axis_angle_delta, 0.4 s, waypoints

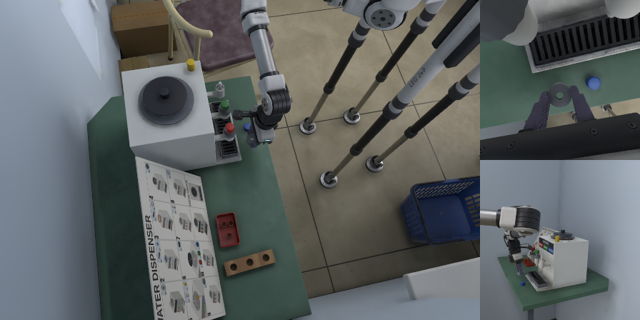R 632 137 60, 21 -2 -98, -10 -100 0, 35. Base. Camera 861 561 1121, -15 -32 -94, -95 30 5

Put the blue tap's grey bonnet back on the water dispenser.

position: 1.3 -8.8 13.5; rotation: -0.49 0.87 0.07 0.1; gripper: 2.7
base: 0.0 0.0 0.0
